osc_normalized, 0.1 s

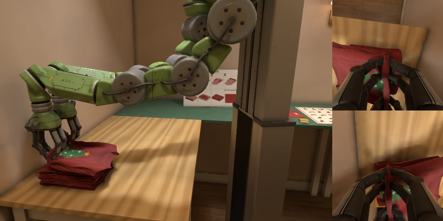R 609 -55 112, -5 0 -100, -99 16 5, 2, tips 20 -6 146, 18 12 146, -18 9 146, -18 -9 146. L 626 63 112, -5 1 -100, 99 -15 -5, 2, tips 17 5 146, 18 -14 146, -18 -12 147, -18 6 145. Base. Camera 293 826 467, -7 -96 -27, -100 7 -1

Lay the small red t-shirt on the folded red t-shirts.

[0.020, -0.004, -0.019, 0.005, 0.010, -0.001, 1.00, 0.000, 0.000, 0.000, 0.000, 0.000, 0.000, 0.000, 0.000, 0.000, 0.000, 0.000, 0.000, 0.022, -0.003, -0.023, 0.002, 0.005, 0.000, 1.00, 0.000, 0.000, 0.000, 0.000, 0.000, 0.000, 0.000, 0.000, 0.000, 0.000, 0.000, 0.000, 0.000, 0.000, 0.000]
